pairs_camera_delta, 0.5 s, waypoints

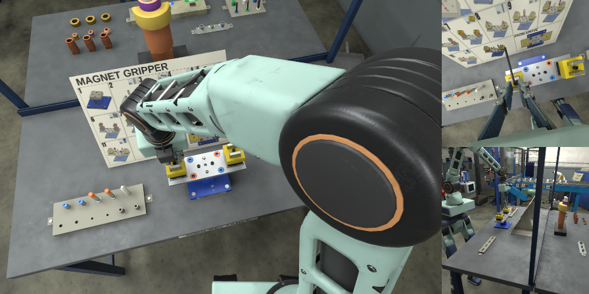R -124 27 706, -3 33 94, 97 -20 10, 17. Base. Camera 824, 0 -46 -89

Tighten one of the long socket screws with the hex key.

position x=-9 y=-20 z=-22 rotation rx=-0.9 ry=+0.3 rz=+0.2 grip=-4 | base forward=+0 left=+0 turn_left=+0.0
